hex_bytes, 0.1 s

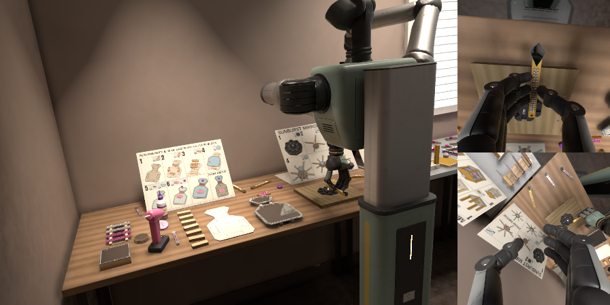R 585 152 1600, -1 100 -1, -31 -1 -95, 33, tips 0 -27 145, 23 25 147, 0 25 147, -23 25 147. L 413 536 1317, -1 100 0, -95 -1 -31, 8, tips 0 14 144, 23 -12 146, 0 -12 146, -23 -12 146. Base. Camera 605, -2 25 97, 99 10 0

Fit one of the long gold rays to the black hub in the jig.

800800800800800800BBC800800800800800800800800800800800800800800800800800800FFF8008008008008008008008008008008008007F67C8801
